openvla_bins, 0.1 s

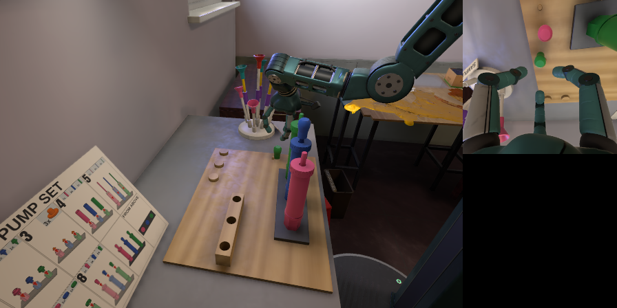R 167 -79 865, -8 78 62, -75 36 -55, 51, tips 0 -33 152, 29 17 152, -30 17 153. Base. Camera 549, -2 -83 -56

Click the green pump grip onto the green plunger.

129 135 133 125 134 126 87 128 128 128 128 128 128 128 128 128 128 128 128
